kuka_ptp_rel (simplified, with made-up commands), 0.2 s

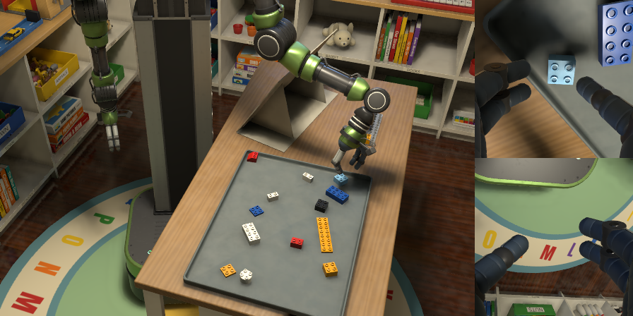R joints -11 -29 30 0 -18 0, -78 -252 627, 38 8 -92, 90 19 39, 45, tips 0 -32 145, 12 30 147, -12 30 147. L joints 59 11 68 33 -99 59, 330 535 854, -2 1 -100, 48 -87 -2, 40, tips 0 29 145, 12 -29 147, -12 -28 146. Torso joints 803. Base. Camera 1592 122 1989, -76 4 -65, 5 100 1

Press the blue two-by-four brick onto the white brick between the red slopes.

R: GRIP(45.4)
L: PTP_REL {A1 -3.95, A2 0.30, A3 -1.39, A4 2.69, A5 6.67, A6 7.35}
L: GRIP(39.9)
